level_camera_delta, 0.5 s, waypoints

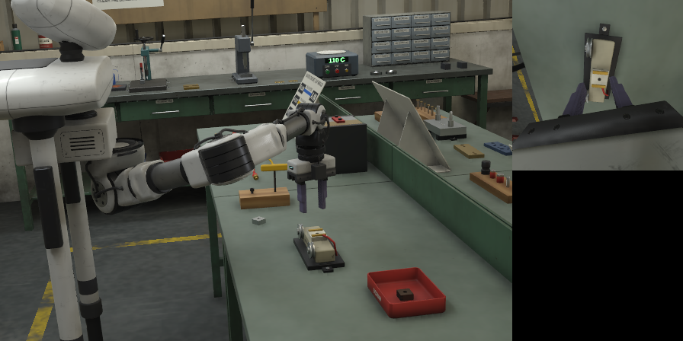R 110 552 1643, 0 100 -1, 89 1 45, 44. Base. Camera 675, -1 27 96, 100 5 0

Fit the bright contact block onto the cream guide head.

R428509622500482500504 B500500500
